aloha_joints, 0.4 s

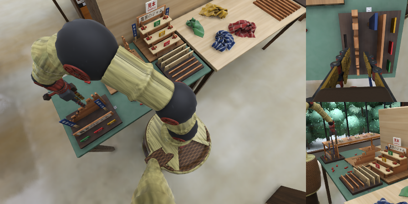R joints -38 17 28 87 0 47 127, 502 362 184, 0 0 -100, -100 0 0, 35. Torso joints 244. Base. Camera 22 164 907, 29 -21 -93, -57 -82 0
[-0.655, 0.304, 0.494, 1.512, -0.002, 0.828, 2.225, 0.26, 0.244, 0.000, 0.000, 0.000]

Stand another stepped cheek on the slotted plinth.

[-0.655, 0.400, 0.554, 1.492, -0.001, 0.695, 2.225, 0.26, 0.244, 0.000, 0.000, 0.000]
